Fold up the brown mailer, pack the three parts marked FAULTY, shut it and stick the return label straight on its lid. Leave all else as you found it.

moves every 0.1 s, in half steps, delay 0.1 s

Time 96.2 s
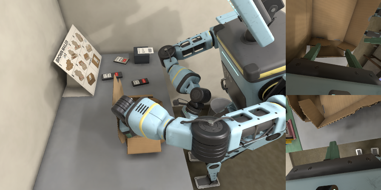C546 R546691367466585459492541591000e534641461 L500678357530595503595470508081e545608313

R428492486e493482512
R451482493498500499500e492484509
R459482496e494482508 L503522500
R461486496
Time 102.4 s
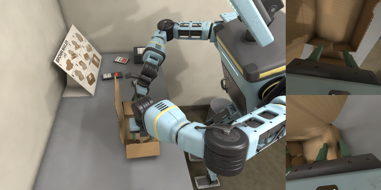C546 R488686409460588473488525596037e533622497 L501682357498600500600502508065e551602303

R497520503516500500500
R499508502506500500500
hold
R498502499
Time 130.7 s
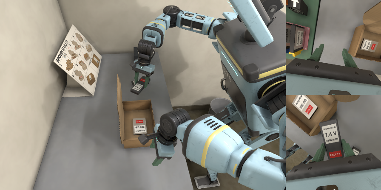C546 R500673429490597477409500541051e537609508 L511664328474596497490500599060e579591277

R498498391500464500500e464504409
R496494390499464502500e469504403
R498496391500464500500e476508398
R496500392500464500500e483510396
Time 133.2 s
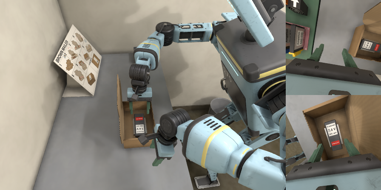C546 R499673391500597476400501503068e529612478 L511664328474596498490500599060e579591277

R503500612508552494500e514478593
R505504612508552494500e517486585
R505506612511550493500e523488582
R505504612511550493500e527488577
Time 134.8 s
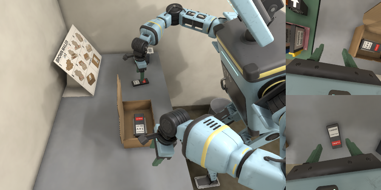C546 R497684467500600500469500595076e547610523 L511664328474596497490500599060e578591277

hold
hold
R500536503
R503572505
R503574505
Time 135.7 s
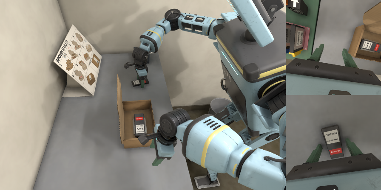C546 R497700468500600500469500595076e546617522 L511664328474596497490500599060e578591277

R500500500500500500460
R500500500500500500460
R500500500500500500460
R500500500500500500460
R500500500500500500460
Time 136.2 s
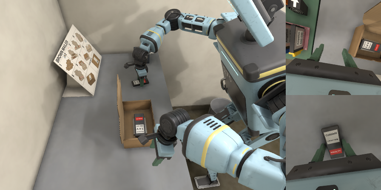C546 R497700468500600500469500595046e546617522 L511664328474596497490500599060e578591277

R500500500500500500490
R500500500500500500490
R500500500500500500490
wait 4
R500454500
R501410498e505456509
R502394488500496500500
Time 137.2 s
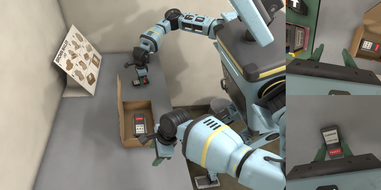C546 R497693469499600500469500595045e547612524 L511664328474596497490500599060e578591277

R502404476501488498500
R499432445500474497500
R500464413498462499500
R500484398500456500500
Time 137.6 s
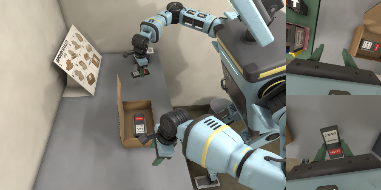C546 R498676462500600500459500591045e546607521 L511664328474596497490500599060e579591277

R501492396502454501500e457492424
R501498396500452500500e462490424
R501498396500452500500
R501498396500452500500
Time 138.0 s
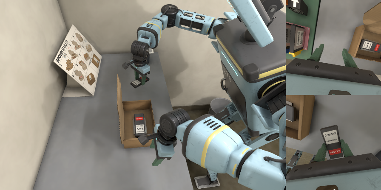C546 R498674440500600500430500571045e536605505 L511664328474596497490500599060e578591277

R501498396500452500500
R501498396500454500500
R502496395499454502500
R502496395499452502500
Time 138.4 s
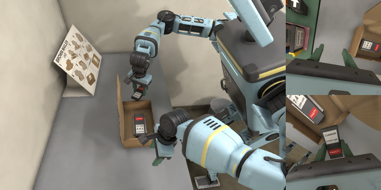C546 R498673417500600501409500542045e530606486 L511664328474596497490500599060e578591277

R501498396500452500500
R500506398500454500500
R502518405500456500500
R500550432500468500500
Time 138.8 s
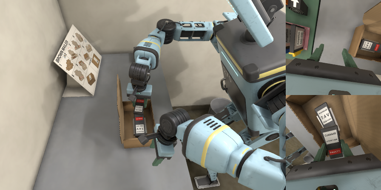C546 R498673394500600500400500506045e529609464 L511664328474596497490500599060e578591277

R498578462499482502500
R499580486499492502500
R498562499
R499534502
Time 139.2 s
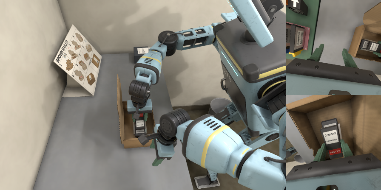C546 R499687383500600500401500489045e531618452 L511664328474596497490500599060e578591277

hold
hold
hold
R499500502500500500517
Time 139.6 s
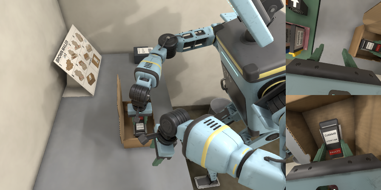C546 R499692383500600500401500489045e531620451 L511664328474596497490500599060e579591277

hold
R500500500
hold
R500476500
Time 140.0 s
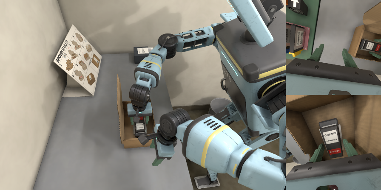C546 R498692383500600500401500489062e531620452 L511664328474596497490500599060e579591277

R501432498
R502408510499508502500
R505412531497520503500e490440549
R506434558495536503500e490448578
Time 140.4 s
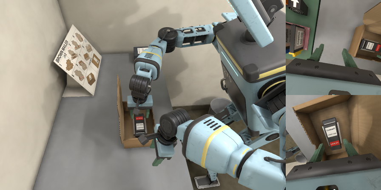C546 R499677385499600499400499494062e530613454 L511664328474596497490500599060e579591277

R507464582493552505500
R509486599491562505500
R510492603489564507500
R510492600491564508500
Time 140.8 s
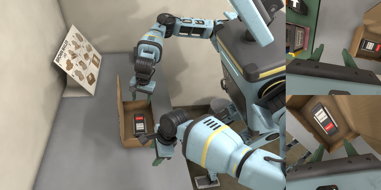C546 R501669406492600494408495540062e530604482 L511664328474596497490500599060e578591277

R509490599492564506500
R509490601492564506500
R510492603491564508500
R510492603491562508500e542492593
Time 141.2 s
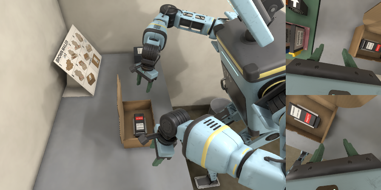C546 R503667426484599494433494574062e534602500 L511664328474596497490500599060e579591277

R509490601491562505500e547490587
R510490600491564505500
R510490603492564506500
R508494580493550505500
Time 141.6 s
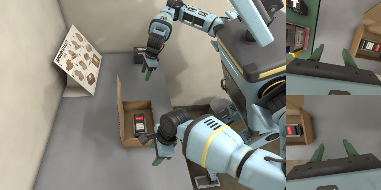C546 R505665448477597496476498597062e545601520 L511664328474596497490500599060e579591277

R503496537497524503500
hold
hold
hold
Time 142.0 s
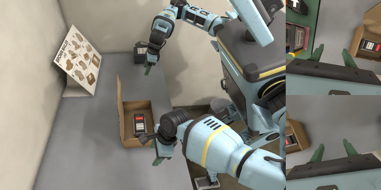C546 R505664456474597498493500600062e551602527 L511664328474596497490500599060e579591277

B501502501
B504509504
B508517507
L498504493501500498500 B511522509
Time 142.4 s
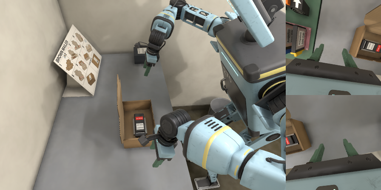C546 R504664451474597498492500600062e548602523 L510663324474596497488500599060e579591273

B510521509
B507514506
hold
hold
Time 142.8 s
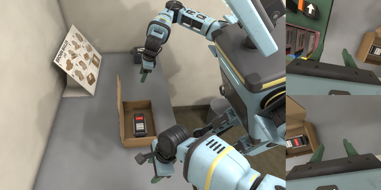C546 R500664441474597498490500599062e543602514 L509664313474597497487499599060e578591265

hold
R500500500 L500500500
hold
hold
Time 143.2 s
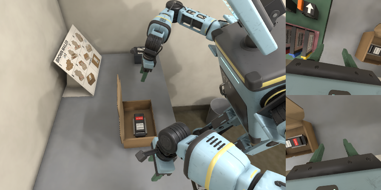C546 R500664442474597498490500599062e544602515 L509664314474597497487500599060e578591266

hold
R485486493497480500500 L487472534502500501500
R472474484496460502500 L472444565
R467470483495454503500 L466434578503502503500
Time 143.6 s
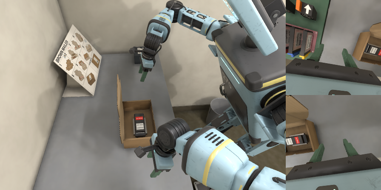C546 R497661440474596492475501597062e544602515 L506658321474596498487499599060e574588269

R467470483493452502478 L466436578e457462548
R469470481494452500500 L468434575503500503500e461456553
R467468480495452503500 L468434575503500503460
R469470481495452503500 L468436575503502503460
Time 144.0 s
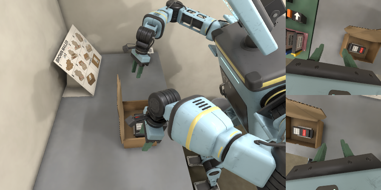C546 R491656437478596481446504584040e543601514 L500645337472596500487496599059e567581278

R471470481493454502500 L467436577503502503460
R471470481493454502500 L465434575505502504463
R470470483495452503500 L465434575
R470470483495452503500 L465436575502500504500
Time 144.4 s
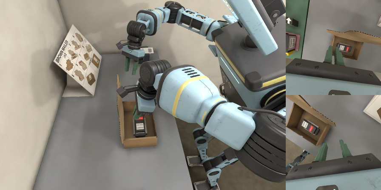C546 R483648432486594468417507555040e540602510 L492629356471596503489493599000e558573294

R470470483496452502500e479494469 L464442577502500504500e474474575
R472472484496452502500e477492462 L454456579503502503500e470482582
R473472482495454503500 L443470580
R473480480493456502500 L434488578502500501500
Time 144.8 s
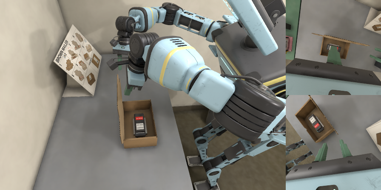C546 R478642429496592462404507526040e536601504 L484619371469595504490492599000e553570308

R476494479496456502500 L430506574
R480508478496462502500 L431512567
R487518476496472502500 L438510558500500503500
R493518484499482502500 L459506539
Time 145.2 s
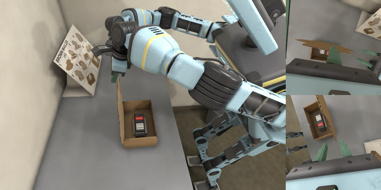C546 R472643424508591458400506494040e530603492 L468620389470595505489491599000e544577336

R496508492499490502500 L479504522
R498504496 L491502505
R500502497
L498500499
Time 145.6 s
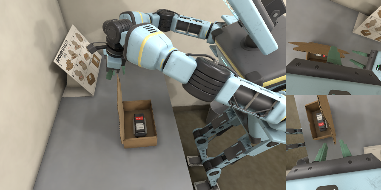C546 R472644422509590458401505489040e529604490 L466621391469595505490491599000e543579341

hold
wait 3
L498498499
hold
hold
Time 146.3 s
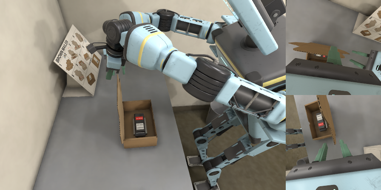C546 R472644422509590458401505490040e529604491 L465620391468595505489491599000e543579341

hold
R504526495500500503488 L513534503
R506550490500498506476 L525562505500498500500
R507560488500498506500 L517546501
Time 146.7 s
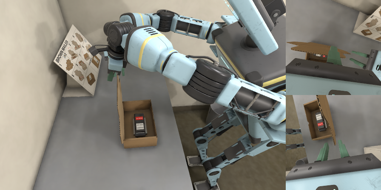C546 R473649421508591458401503489017e529607492 L468627392468595505489491599000e542580337

R506554490499500507500 L506514500
R505534494
hold
hold
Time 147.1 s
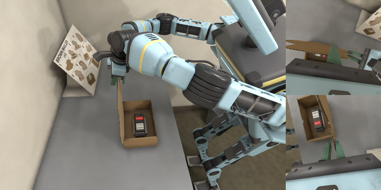C546 R474657420505591458401500489016e530610493 L469629392468595505489491599000e542580336

R500500500500500500484
hold
hold
hold
